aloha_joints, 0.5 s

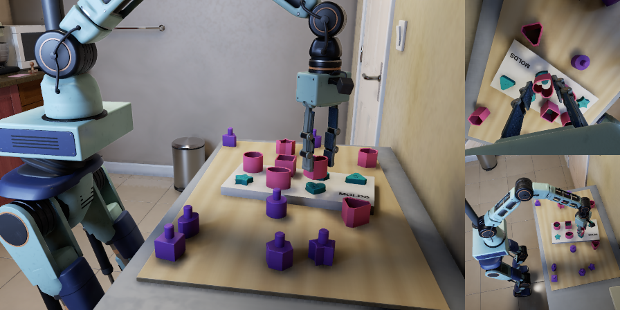R joints -6 44 -14 81 10 56 38, 611 -29 963, 0 -1 -100, -74 -68 1, 46. Torso joints 399. Base. Camera 592 -857 1251, -19 93 -33, 98 20 -1
[-0.109, 0.774, -0.238, 1.406, 0.181, 0.984, 0.663, 0.33, 0.399, 0.000, 0.000, 0.000]

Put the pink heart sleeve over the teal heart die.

[-0.104, 0.791, -0.237, 1.409, 0.186, 0.960, 0.667, 0.27, 0.399, 0.000, 0.000, 0.000]
